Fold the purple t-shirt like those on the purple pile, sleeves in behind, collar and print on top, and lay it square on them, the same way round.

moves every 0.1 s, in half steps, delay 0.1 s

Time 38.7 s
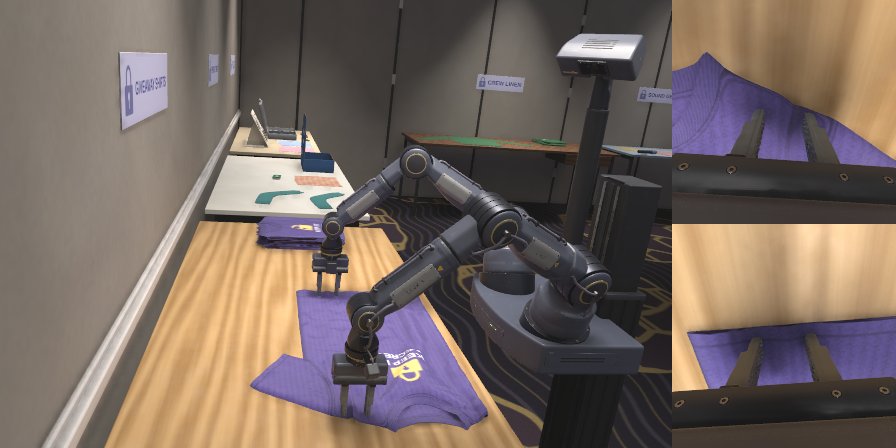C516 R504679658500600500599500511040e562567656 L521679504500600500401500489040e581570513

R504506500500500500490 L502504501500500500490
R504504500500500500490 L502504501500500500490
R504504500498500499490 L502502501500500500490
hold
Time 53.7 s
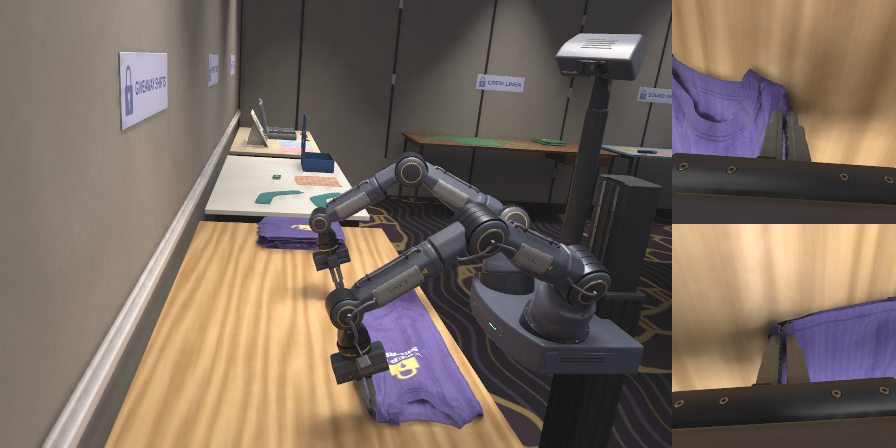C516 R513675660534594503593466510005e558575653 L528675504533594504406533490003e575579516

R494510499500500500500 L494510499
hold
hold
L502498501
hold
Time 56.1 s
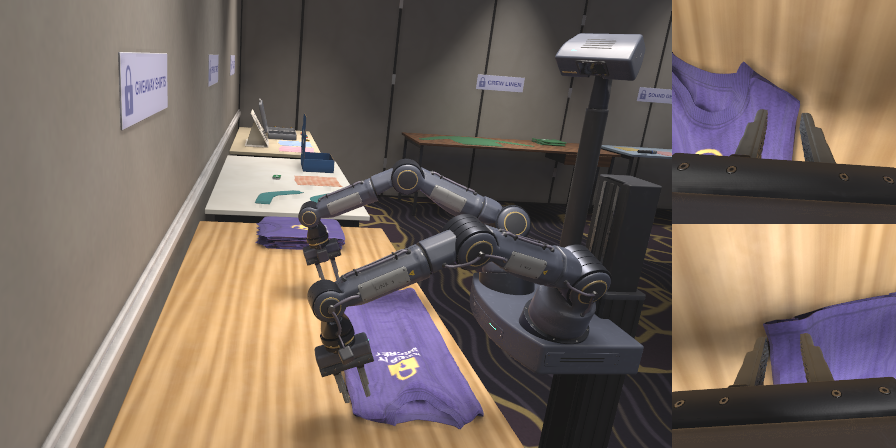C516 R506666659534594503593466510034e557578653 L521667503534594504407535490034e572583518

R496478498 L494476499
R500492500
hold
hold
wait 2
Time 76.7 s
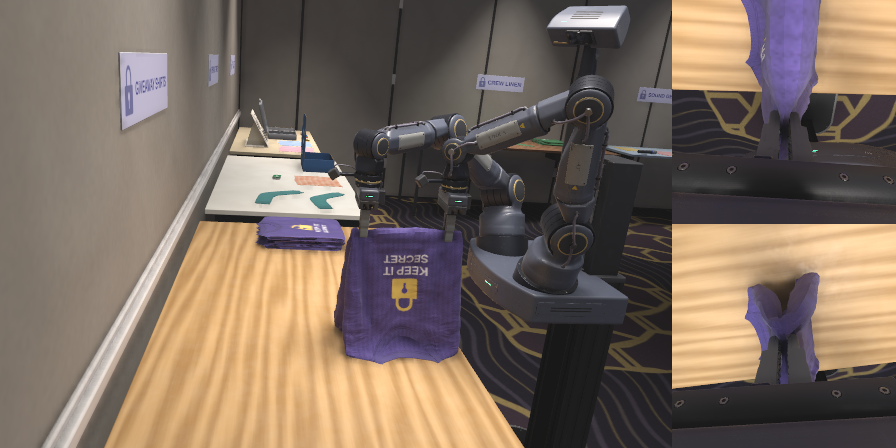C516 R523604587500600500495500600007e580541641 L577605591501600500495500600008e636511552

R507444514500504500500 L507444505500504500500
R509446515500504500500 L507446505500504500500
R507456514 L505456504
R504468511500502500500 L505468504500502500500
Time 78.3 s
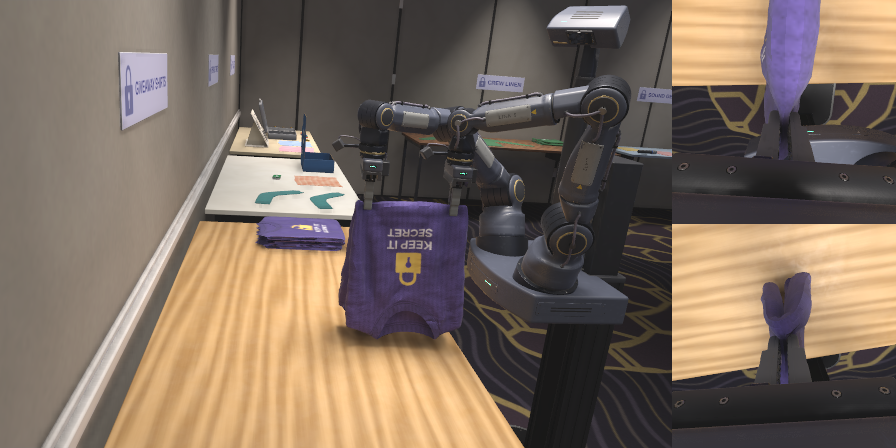C516 R524589591500600500499500600007e582537644 L579589592501600500499500600008e643510552

hold
hold
hold
hold
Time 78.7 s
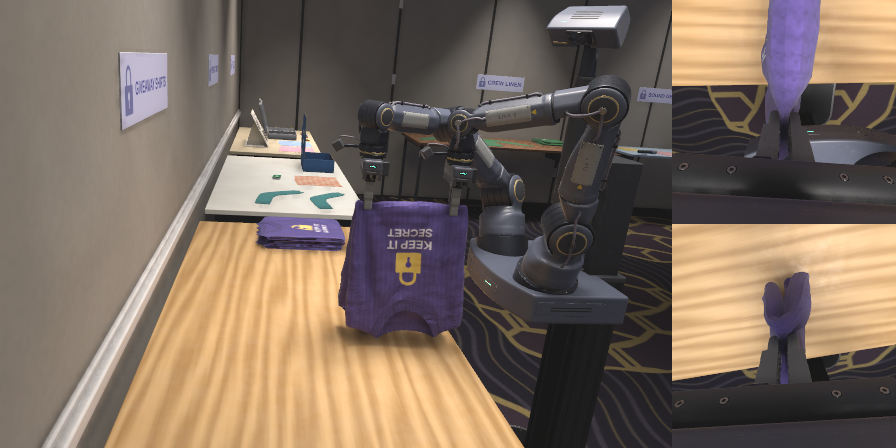C516 R524589591500600500499500600007e582537644 L579589592501600500499500600008e643510552

hold
hold
hold
hold
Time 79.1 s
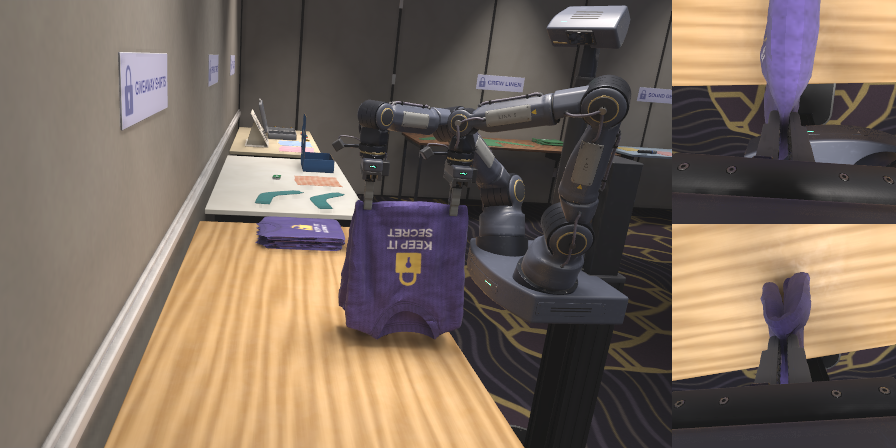C516 R524589591500600500499500600007e582537644 L579589592501600500499500600008e643510552

R502494510499504502500 L502496501497506501500
R503492519499510502500 L501492498497510501500
R503488528499516502500 L500488496499514502500
R503486534499520502500 L497486492499520502500
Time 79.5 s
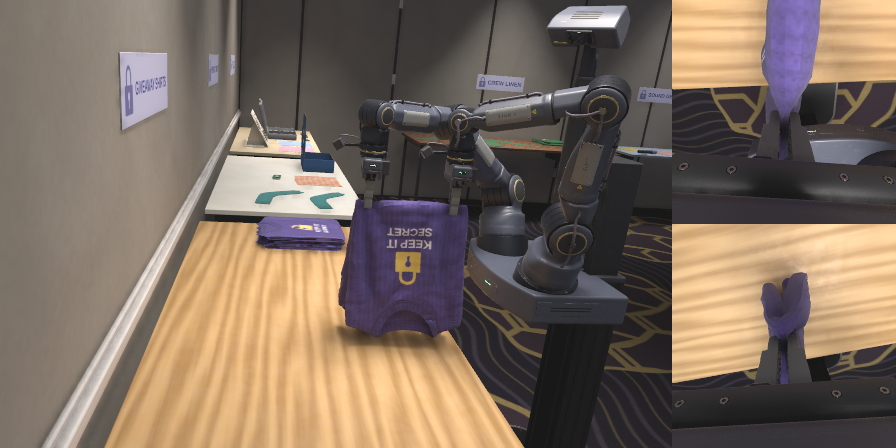C516 R524588594500600500504500600007e583533647 L579588591500600499504501600008e644510552

R503486538499522502500 L495486491498522504500
R503486538498522504500 L494486493498522504500
R504486537498522504500 L493486495499522502500
R505486535499520502500 L492488494499522502500
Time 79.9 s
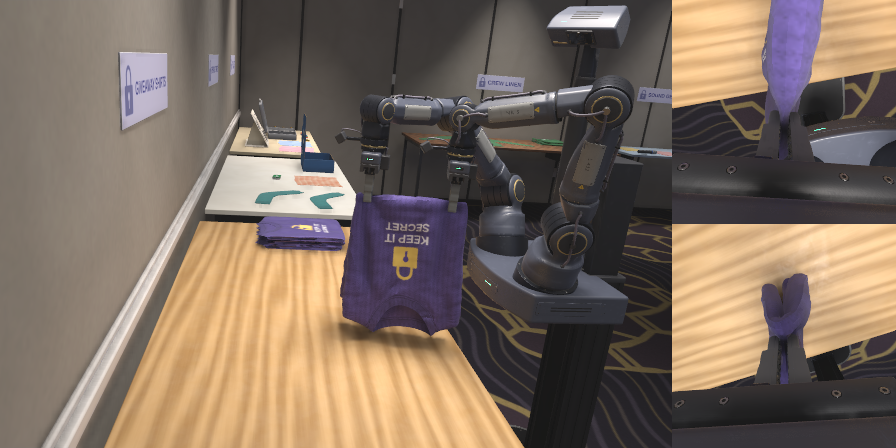C516 R524586600498600499519501598007e586529652 L577586589498600499518501598008e645510551

R502488536499522502500 L490488493498522504500
R502486536498522504500 L489488495497522503500
R505486535499520502500 L490488498497520501500
R505488533499522502500 L488488497499522502500
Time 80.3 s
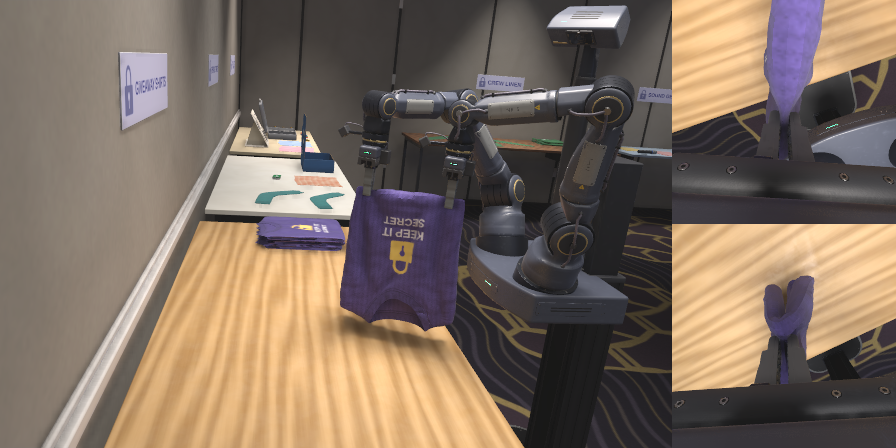C516 R525583608496600499534503594007e589524657 L575583588496600498534503594008e644510551

R504490532499522502500 L488490497498522504500
R504488532498522504500 L488490497498522504500
R506488531498522504500 L487490499499522502500
R506490531499522502500 L487490501499520502500
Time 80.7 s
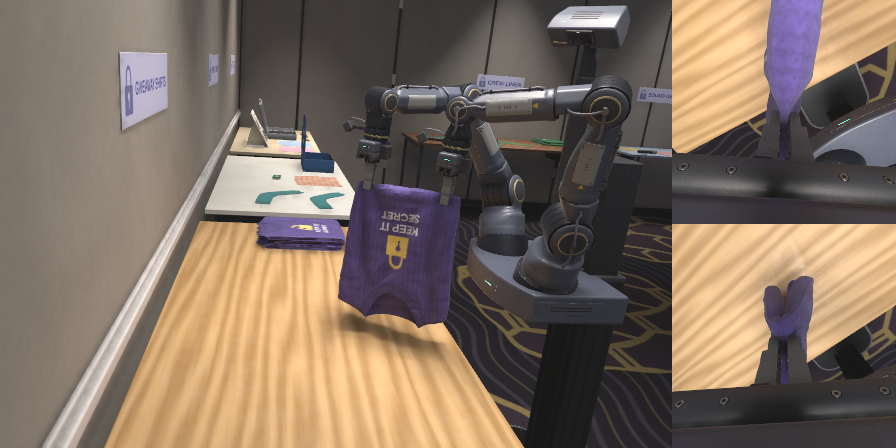C516 R525580615493600499551504586007e593519663 L571581587494600498551504586008e643510551

R504490530499522502500 L487490501498520504500
R505490528499522502500 L487490501498522504500
R507490529498520504500 L487492501498522504500
R508492527497520503500 L487492501497522503500
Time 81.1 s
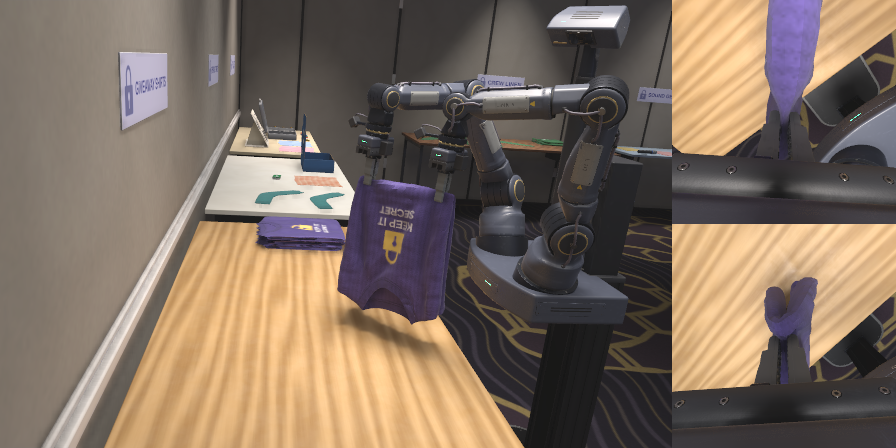C516 R526579622492600499564506576007e597517666 L568579586492600499564506577008e641510551

R506492527496522505500 L484492502496522505500
R506492527496522505500 L481492503496520505500
R506492527496522505500 L479492504496520505500
R506492527496520505500 L479492504496522505500
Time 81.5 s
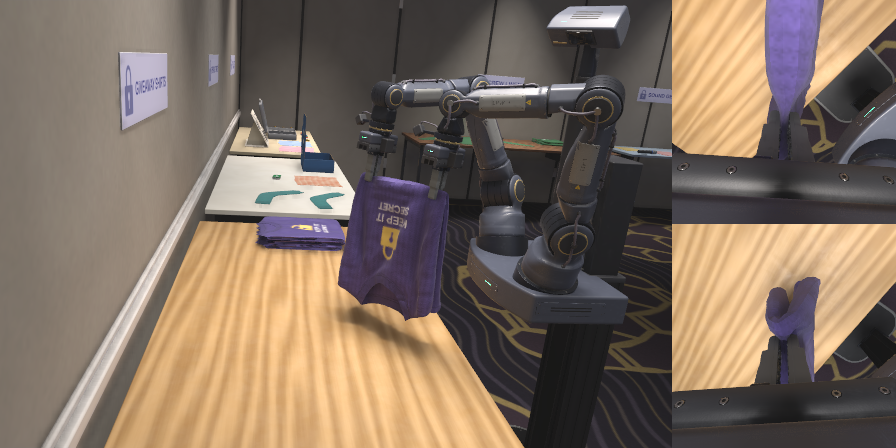C516 R527578627489599498574510567007e600515670 L564578586489599498574510567008e639510552

R504492526496522505500 L477492503496522505500
R505492524496522505500 L477492503496520505500
R508492523496520505500 L474494504496520505500
R508492523496520505500 L472492505496520505500
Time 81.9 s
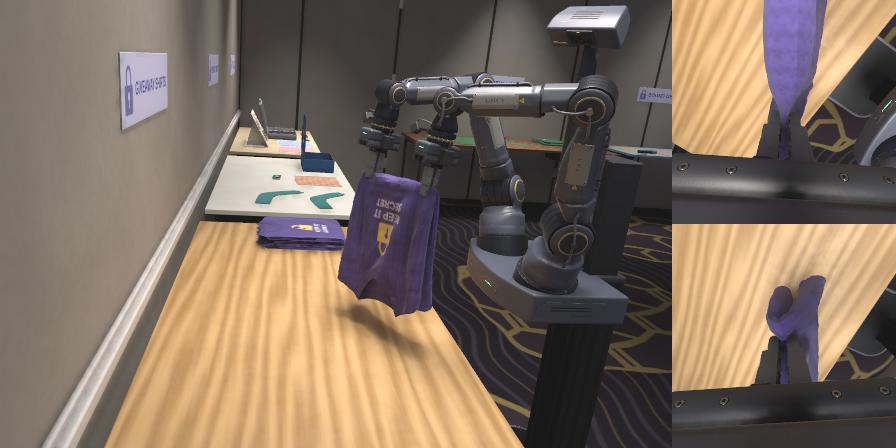C516 R528576633485599497584515552007e605512675 L558576587485599496584515552008e635511552

R507492525496520505500 L472494505496520505500
R505494524496520505500 L472494505496522505500
R506494522496522505500 L469494506496522505500
R508494521496522505500 L467494505496520505500
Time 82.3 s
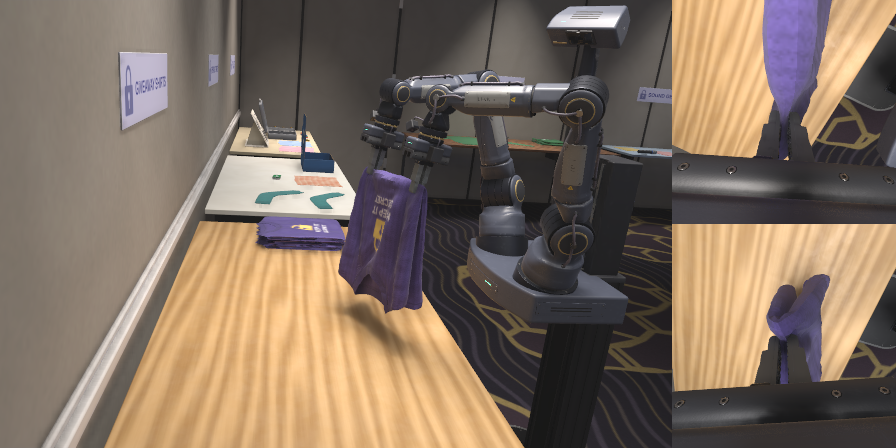C516 R529575637481598496590519540007e608510678 L552575588482598496590518540008e631512553

R508494521496522505500 L466494507496520505500
R507494520496520505500 L466494507495522507500
R507494520496520505500 L466494507495522507500
R509494519497520503500 L466494507496520505500
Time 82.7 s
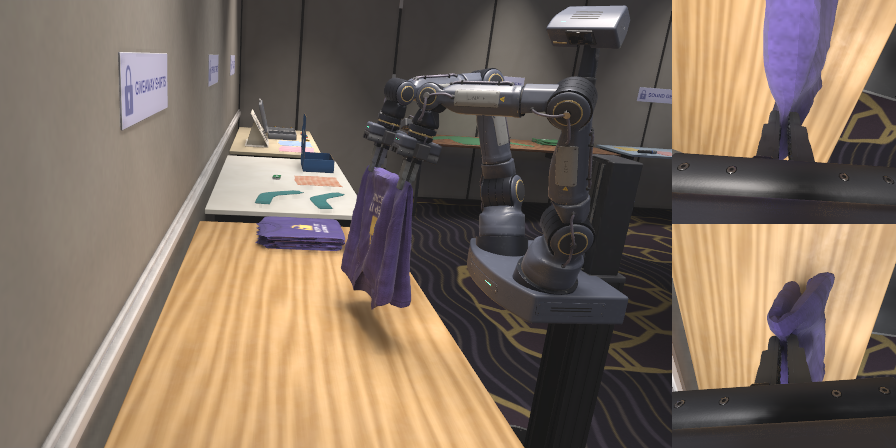C516 R530574642477597496595524522007e613509682 L543574590477597496595523522008e624513554

R509496515497516503500 L472496505498516504500e473510497
R506496511498512504500 L481498505498512504500
R504498506499508502500 L493498501
L499496502
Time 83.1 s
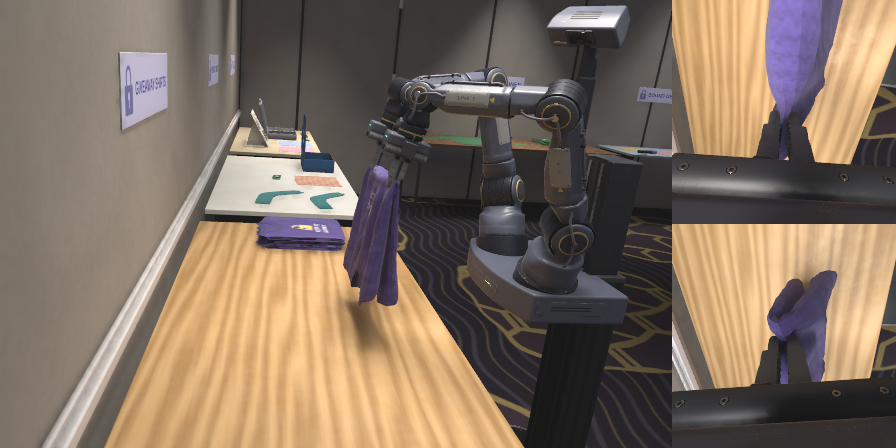C516 R531574645474597497596526511007e615508683 L537574591475597497596526511008e620514553

hold
hold
hold
hold
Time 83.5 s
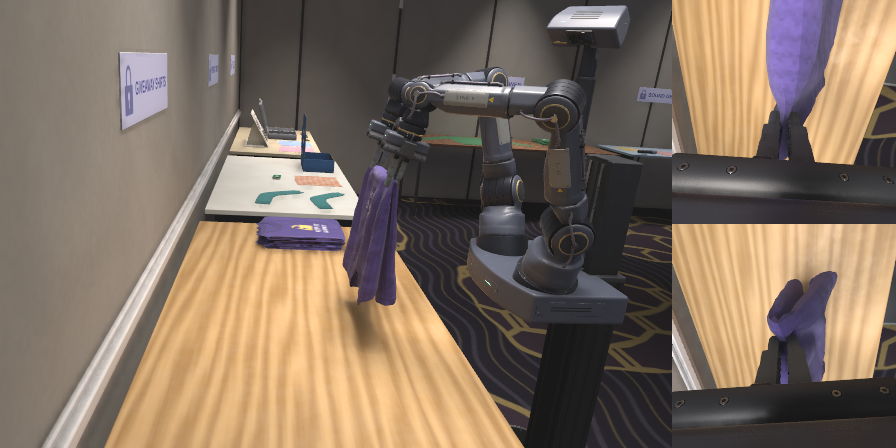C516 R531574645474597497596526511007e615508683 L537574591474597497596526511008e620515554

hold
R503498499 L503498499
hold
hold
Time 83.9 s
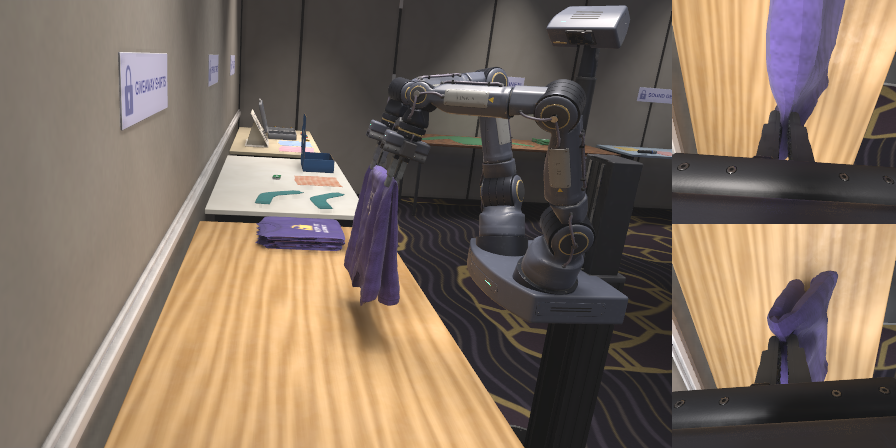C516 R531574645474597497596526511007e615508683 L537574591474597497596526511008e620515553

hold
hold
hold
hold
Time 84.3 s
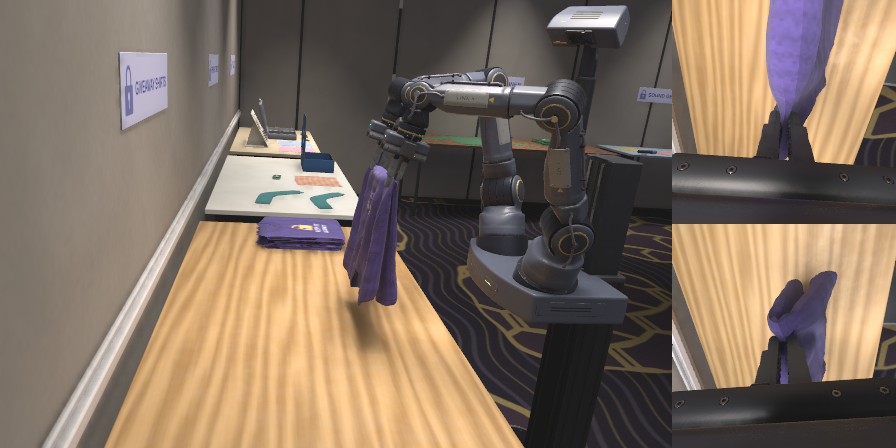C516 R531574645474597497596526511007e615508683 L537574590474597497596526511008e620515553

hold
hold
hold
hold
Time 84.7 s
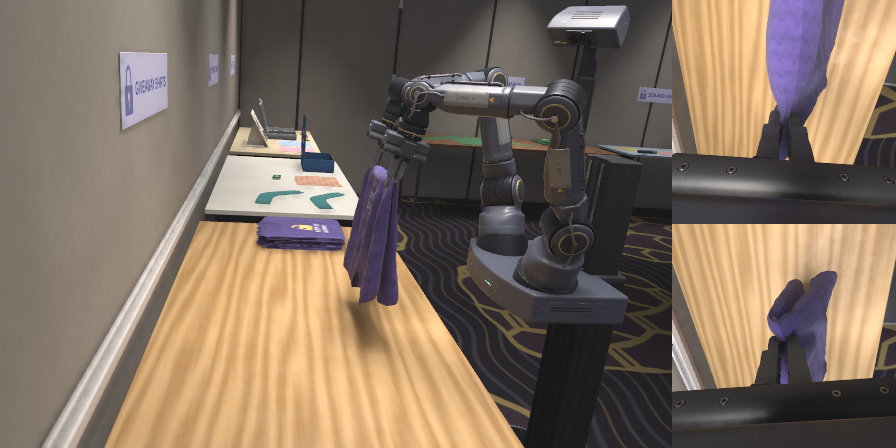C516 R531574645474597497596526511007e615508683 L537574590474597497596526511008e620515553

hold
B500499500
B500496500
L504498502 B500490500
R503498503 B500484500
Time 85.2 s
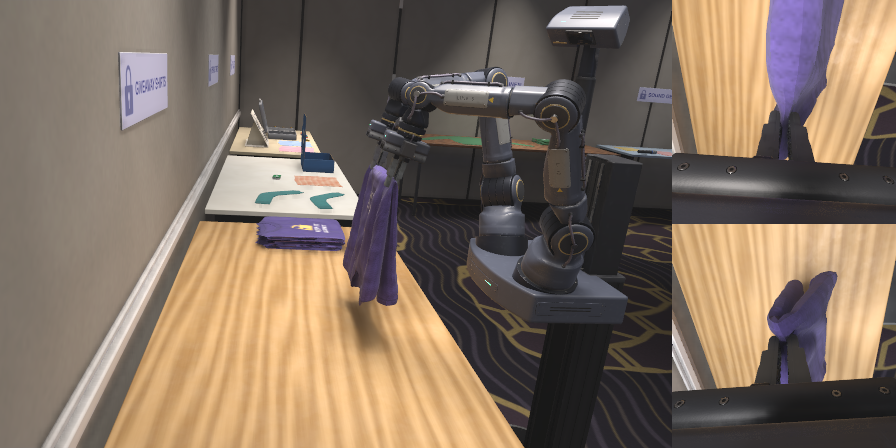C516 R531574646474597498596526511007e615508685 L537574592474597497596526511008e620514555

B500477500
B500472499
B500466499
B500461500
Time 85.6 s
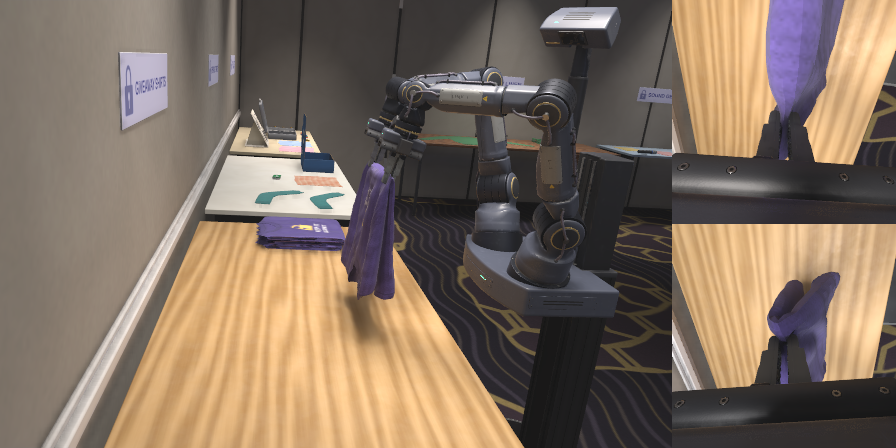C516 R529574659474597498596526510007e613508697 L535574604474597497596526511008e618514567

B500456500
B500451500
B500447500
B500443500
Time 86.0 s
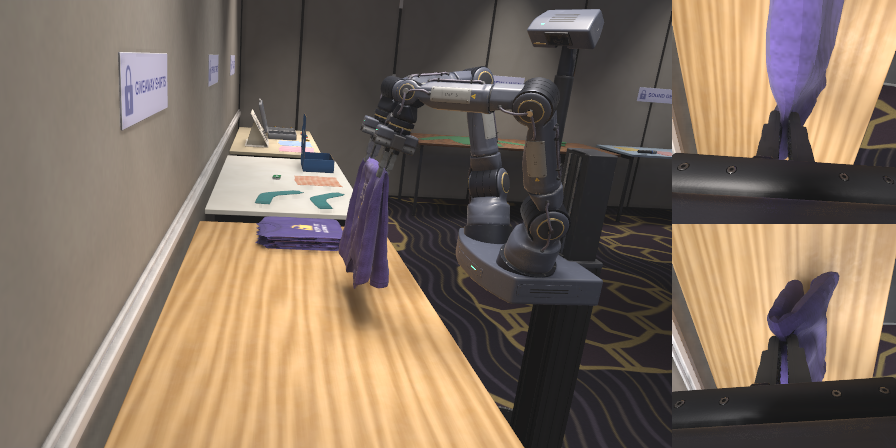C516 R527574679474597498596526511007e611508718 L533574625474597497596526511008e616514589

B500441499
B500437499
B500434500
B500432500
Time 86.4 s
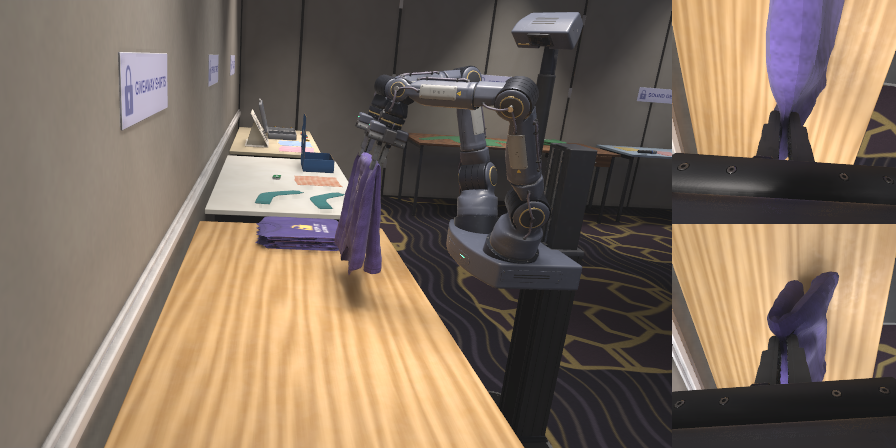C516 R524574704474597497596526510007e609508738 L530574649474597497596526511008e614514609

B500428499
B500428499
B500428500
B500427500
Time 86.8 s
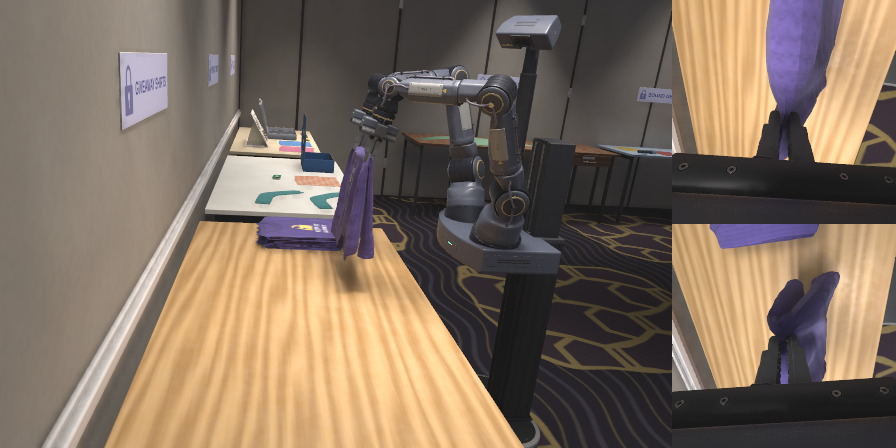C516 R520574739474597497596526510007e604508777 L526574685474597497596526511008e609514647

B500427499
B500429499
B500428499
B500432500
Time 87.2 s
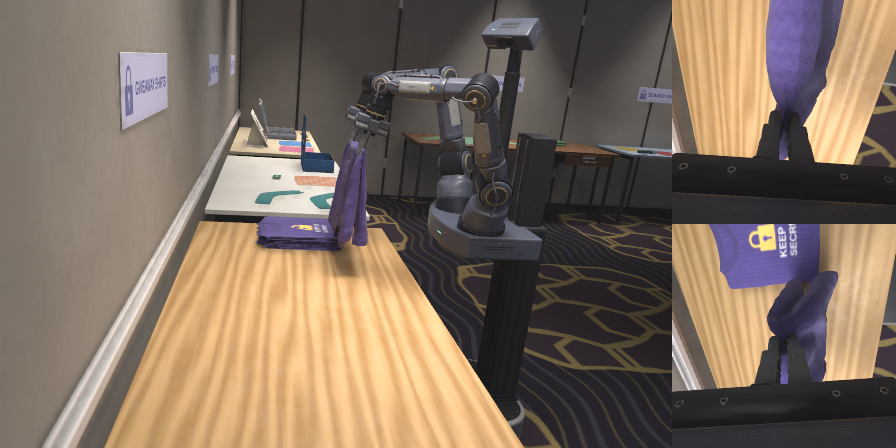C516 R517574771474597497596526510007e601508809 L522574717474597497596526511008e605514679

L503498499500502500500 B501434500
B501437500
B500439499
B499443499
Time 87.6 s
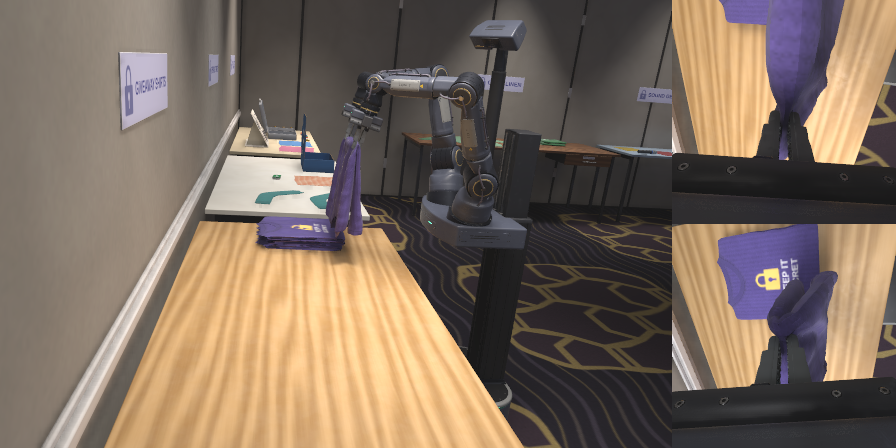C516 R513574799475597498596526510007e598508837 L519574745475597497596526510008e602515707

B500448499
B500451500
B500456500
B500461500
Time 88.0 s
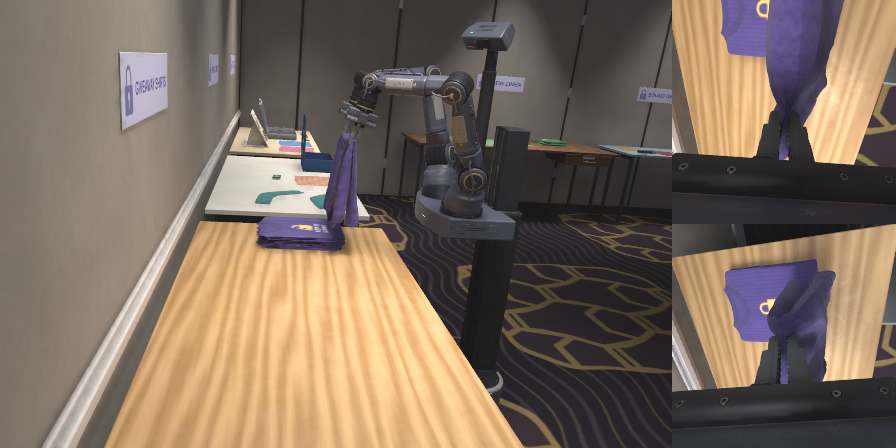C516 R511574821474597497596526510007e596508859 L517574767475597497596526510008e600515729

B500466500
B500472500
B500477500
B500483500
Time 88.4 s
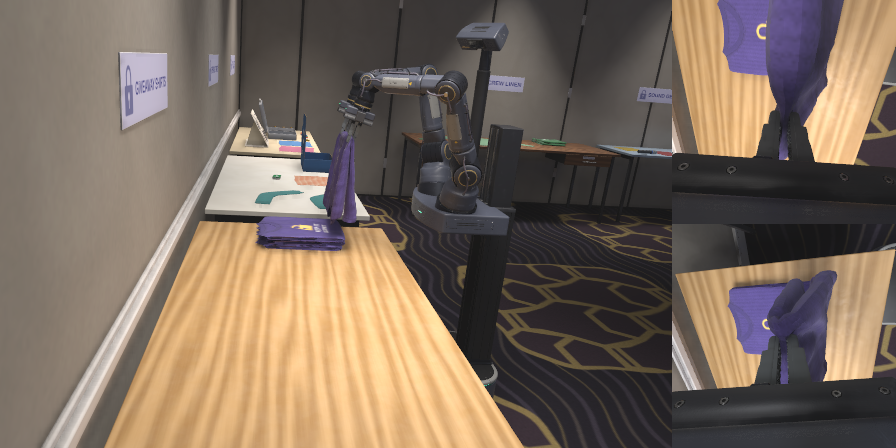C516 R510574834474597497596526510007e594508872 L515574780474597497596526510008e598514742

B500490500
B500495500
hold
hold
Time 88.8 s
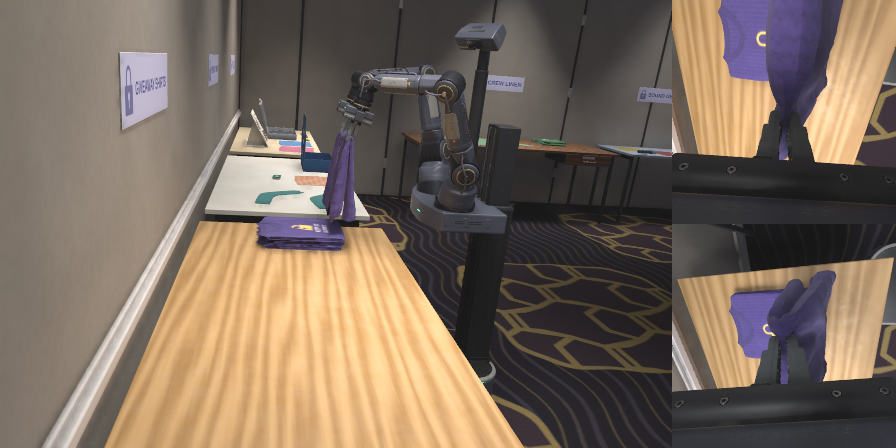C516 R510574837474597497596526510007e594508875 L515574783474597497596526510008e598514745

hold
hold
hold
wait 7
R493498497499500502500 L493498497499500502500
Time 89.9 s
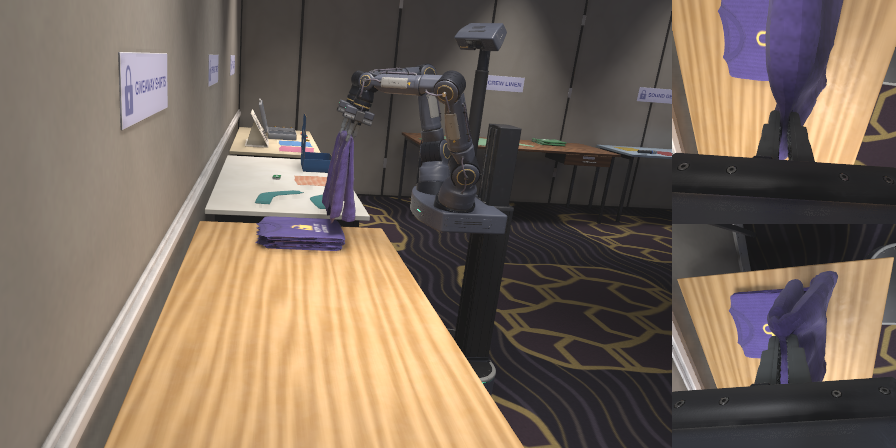C516 R510574837474597498596526510007e594508875 L515574782474597497596526510008e598514745

R482498492499500506500 L482496492499500506500
R466498488500500511500 L469496487500500511500
R459496484499500513500 L461496483499500513500
R455496483499500513500 L457496484499500513500
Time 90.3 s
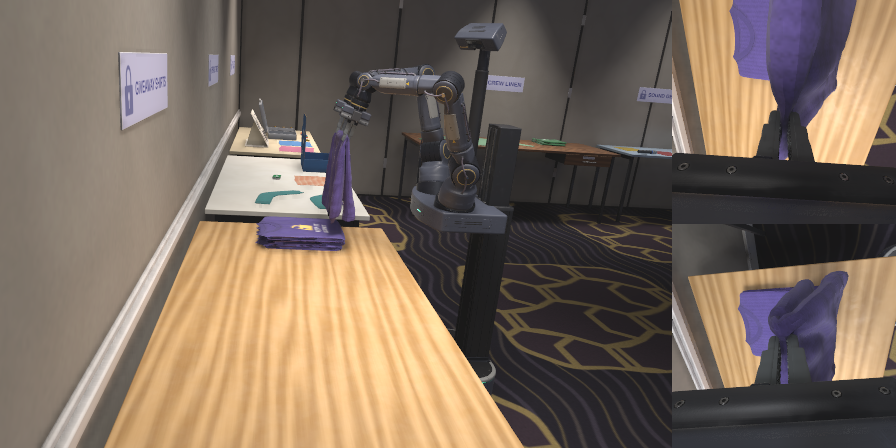C516 R503573834468595497594532510007e591509871 L509573780468595497594532510008e596515745

R455496483499500513500 L457496484499500513500
R454494485498500514500 L457494484498500514500
R454496485498500514500 L456494486498500514500
R454496485498500514500 L456496486498500514500
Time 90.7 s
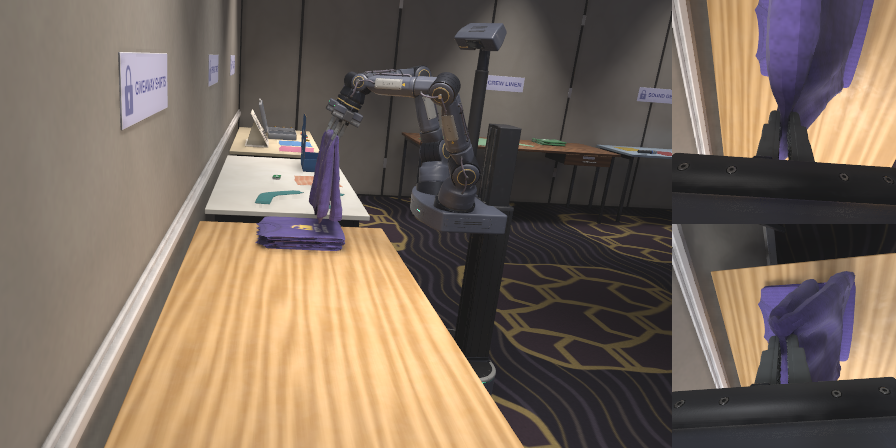C516 R494573831461592496591540510007e588510868 L500573777461592496591540510008e594516745

R454496485498500514500 L454496485498500514500
R456496486498500514500 L456496486498500514500
R454496487498500514500 L456494486500500515500
R454494487498500514500 L455494487500500515500
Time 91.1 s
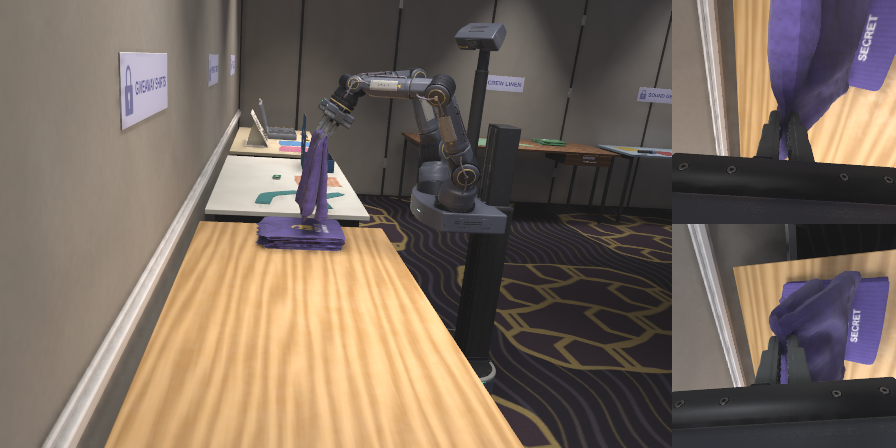C516 R483572828452587496587549510007e583512864 L489572773451587495587549510008e590518745

R455496487498498514500 L455496487498498514500
R453496488498498514500 L455496487498498514500
R455496489498500514500 L455496489498500514500
R455494487500500515500 L455494489500500515500
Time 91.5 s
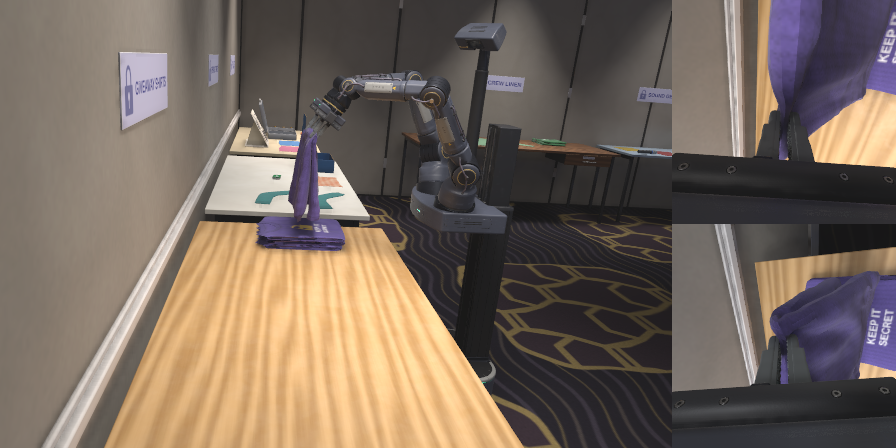C516 R471572824442581494581558510007e577516859 L477572770442581494580559510008e585521745

R455494489500500515500 L456494490500500515500
R454496491498500514500 L456494490498500514500
R454496491497500516500 L454496491498500514500
R454496491498498514500 L454498491498500514500
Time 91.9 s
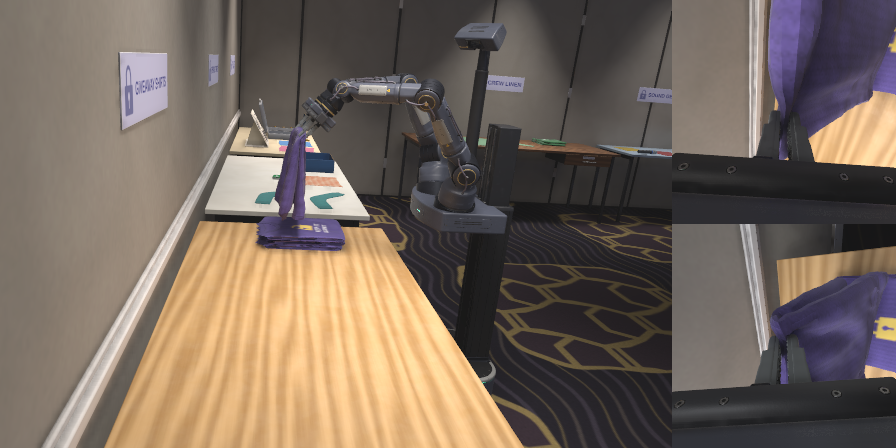C516 R460571822434574494574567510007e572520855 L467571768434575494574567510008e580524746

R456498492499500513500 L456498492499500513500
R456500492499500513500 L455498494499500513500
R456502492499500513500 L456500492499500513500
R453502493496500514500 L456502492499500513500
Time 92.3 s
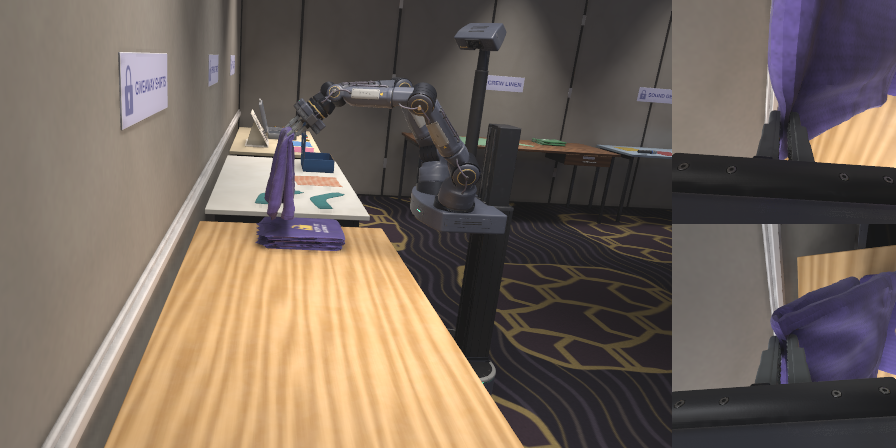C516 R449572820427568493568573509007e566525851 L456572766427568493568573509008e574528747

R453504493496500514500 L455504494499500513500
R455506494499500513500 L454506495499500513500
R457506494499500513500 L457506494499500513500
R456506496499500513500 L457506494498500514500
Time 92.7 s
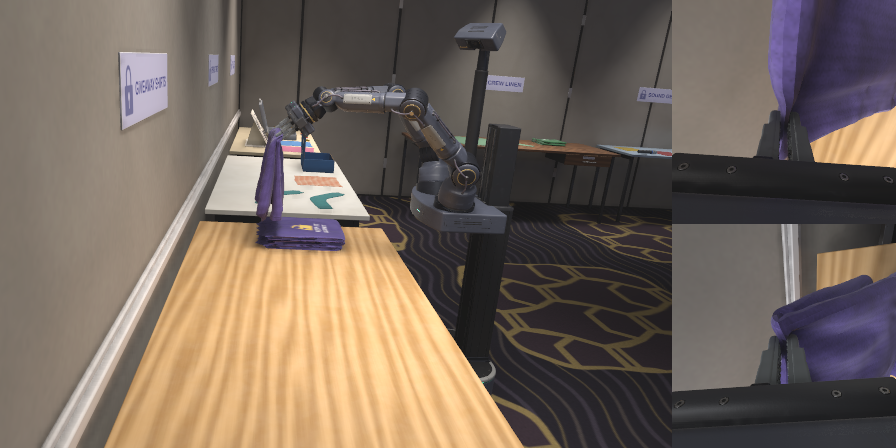C516 R440573818422562492562578509006e561530849 L447573764422563493562578509008e570531749

R456508496499500513500 L457508494498500514500
R457510494499500513500 L456508496499500513500
R456510496499500513500 L456510496499500513500
R458510497499500513500 L458510497499500513500
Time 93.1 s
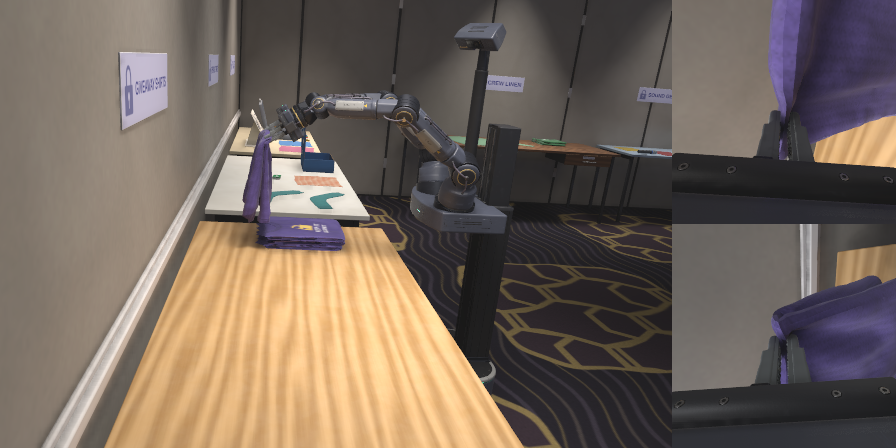C516 R430576817417556492555583508006e554538847 L437576763417555492555583508008e563538751

R460510498498500514500 L458510497499500513500
R460512498498500514500 L458510497497498512500
R460510498497500512500 L460512498497498512500
R467508501498500510500 L469508502500500511500
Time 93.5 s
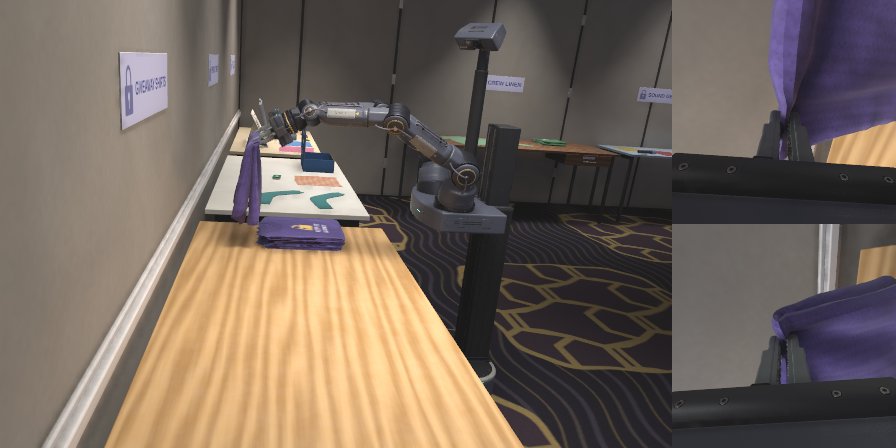C516 R420579816412548492547588507006e547548845 L426579762413548491547588507008e556546754

R478506501499500508500 L478504499499500508500
L492500499
R502498501
L504496502501500503500
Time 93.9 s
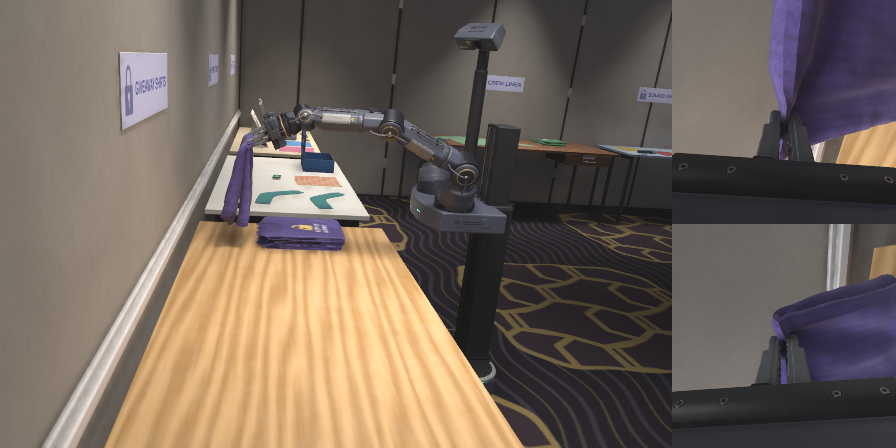C516 R415580816411544491544590507006e543557845 L422580762411544491544590507008e553552757

L504498502
hold
hold
hold
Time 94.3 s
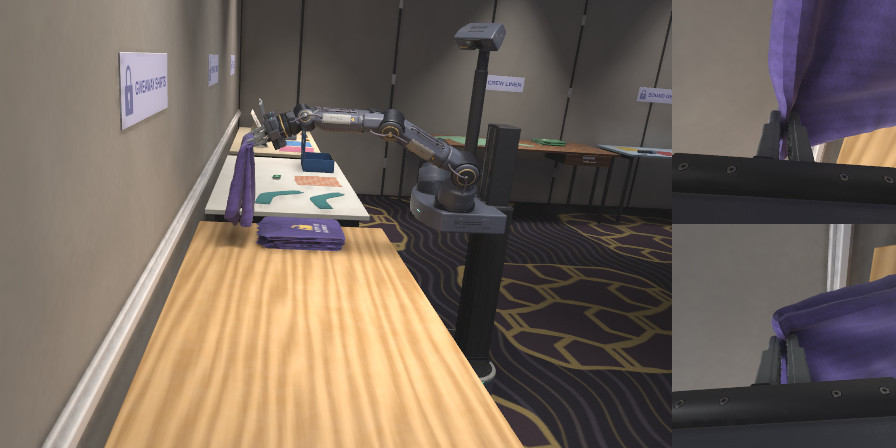C516 R415580816411544491544590507006e543557845 L422580762410544491543590507008e553552756

R506498502 L506496502
R507498503
hold
hold
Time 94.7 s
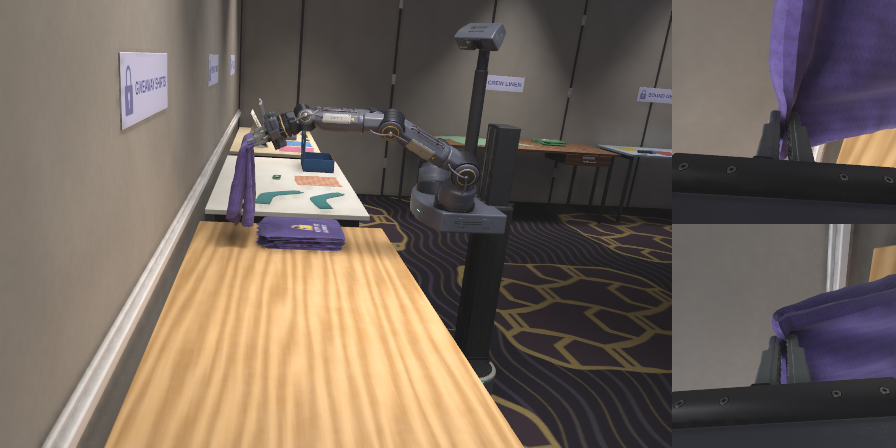C516 R415580816411544491544590507006e543556845 L422580762410544491543590507008e553552756

R504498502
hold
hold
hold
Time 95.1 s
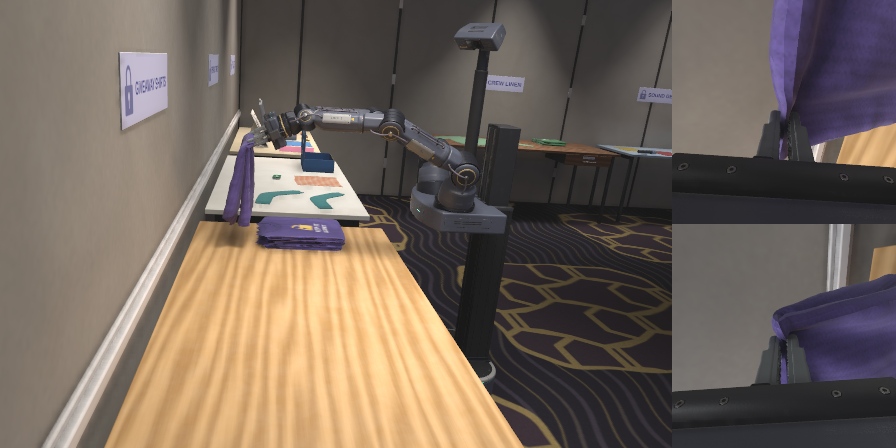C516 R415580816411544491544590507006e543556845 L422580762410544491543590507008e553552756

hold
hold
hold
hold
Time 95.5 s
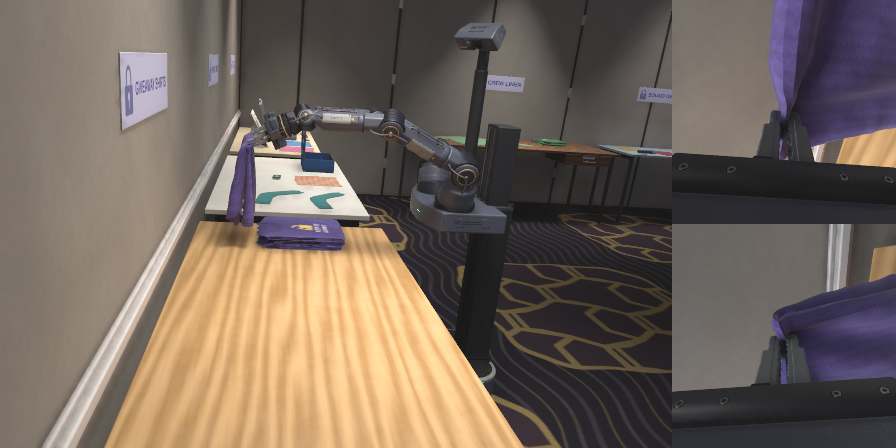C516 R415580816411544491544590507006e543556845 L422580762410544491543590507008e553552756

hold
hold
hold
hold
